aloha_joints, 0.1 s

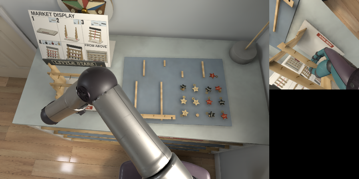R joints -44 72 32 81 -100 59 -51, 462 449 148, 98 0 -19, -19 0 -98, 17, tips 15 30 125, 24 62 126, 7 62 125, -10 43 56, -22 42 51. Torso joints 897. Base. Camera 124 109 988, 38 7 -92, 9 -100 -4
[-0.761, 1.254, 0.558, 1.409, -1.746, 1.032, -0.884, 0.18, 0.015, 0.030, 0.125, 0.024, 0.062, 0.126, 0.007, 0.062, 0.125, -0.010, 0.043, 0.056, -0.022, 0.042, 0.051, 0.897, 0.000, 0.000, 0.000]

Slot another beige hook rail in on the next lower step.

[-0.844, 1.299, 0.480, 1.394, -1.850, 1.103, -0.745, 0.02, 0.017, 0.046, 0.120, 0.022, 0.052, 0.123, 0.007, 0.056, 0.123, -0.011, 0.043, 0.056, -0.022, 0.042, 0.051, 0.897, 0.000, 0.000, 0.000]
